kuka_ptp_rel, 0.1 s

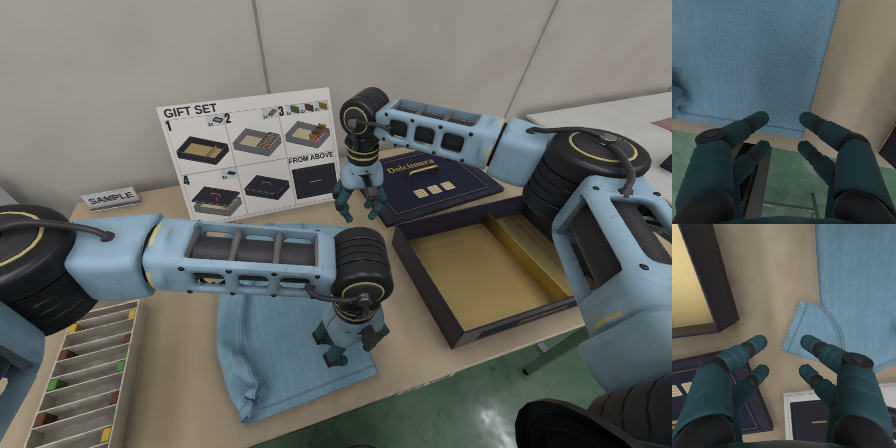R joints 92 38 -93 79 -88 89 138, 552 -210 121, -1 0 -100, 13 99 0, 34, tips 19 -25 131, 19 25 131, -19 25 131, -19 -25 131. L joints 92 -3 -100 102 -90 81 26, 300 -103 74, 1 1 -100, 19 -98 -1, 31, tips 18 23 131, 19 -23 131, -19 -23 131, -19 24 131. Torso joints 654. Base. Head -17 46. Camera 131 -25 554, 66 -21 -72, -30 -95 0

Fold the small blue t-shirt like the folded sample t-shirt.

R: PTP_REL {A1 -0.76, A2 -1.19, A3 -0.20, A4 -1.23, A5 -0.34, A6 -0.85, A7 2.67}
R: GRIP(33.1)
L: PTP_REL {A1 -0.22, A2 -0.58, A3 0.02, A4 -0.50, A5 0.07, A6 -0.06, A7 -1.60}
L: GRIP(30.6)
